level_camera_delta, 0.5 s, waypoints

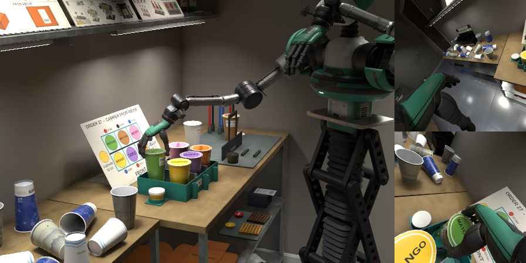R -168 596 1872, 0 100 -2, -97 -1 -25, 78, tips 15 -1 125, 21 93 125, 4 93 126, -13 89 122, -28 92 108. L 321 225 1559, 0 100 0, 84 0 54, 96, tips 15 12 123, 21 -106 124, 4 -106 125, -13 -107 122, -28 -104 102. Base. Camera 754, 0 26 97, 100 1 0

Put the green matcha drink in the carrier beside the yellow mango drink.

R501514501503500501485t500547496i498471499m501483498r501493500l500500500 L501500500500500500500 B500500500
